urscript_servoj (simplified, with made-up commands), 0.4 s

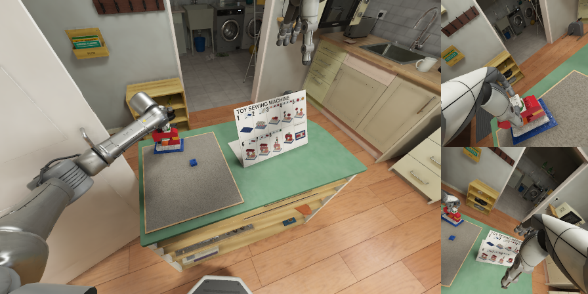R joints 89 59 -39 100 -103 100 -133, 585 -144 589, 0 0 -100, 99 16 0, 104, tips 9 -10 133, 25 112 135, 6 113 135, -11 113 131. L joints 43 39 -40 80 30 -65 53, 788 303 160, 3 -9 -100, -98 -21 -1, 14, tips 16 -29 122, 18 -71 123, 7 -49 68, -11 -46 60. Torso joints 889. Base. Camera 136 4 736, 67 3 -74, 4 -100 0
right: servoj([1.5461, 1.0242, -0.6856, 1.7404, -1.7925, 1.7517, -2.3223])
right: rq_move(0)
right: set_thumb([0.009, -0.010, 0.133])
right: set_index([0.025, 0.112, 0.135])
right: set_middle([0.006, 0.113, 0.135])
right: set_ring([-0.011, 0.113, 0.131])
left: servoj([0.7480, 0.6842, -0.6916, 1.4046, 0.5281, -1.1381, 0.9276])
left: rq_move(220)
left: set_thumb([0.016, -0.029, 0.122])
left: set_index([0.018, -0.071, 0.123])
left: set_middle([0.007, -0.049, 0.068])
left: set_ring([-0.011, -0.046, 0.060])
set_torso([0.889])
set_base([0.000, 0.000, 0.0000])

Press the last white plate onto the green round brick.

right: servoj([1.5477, 1.0255, -0.6844, 1.7438, -1.7909, 1.7537, -2.3197])
right: set_middle([0.007, 0.113, 0.135])
left: servoj([0.7522, 0.7017, -0.7031, 1.4244, 0.5401, -1.1449, 0.9406])
left: rq_move(211)
left: set_thumb([0.016, -0.026, 0.122])
left: set_index([0.017, -0.074, 0.122])
left: set_middle([0.007, -0.048, 0.068])
set_base([0.000, 0.000, 0.0002])
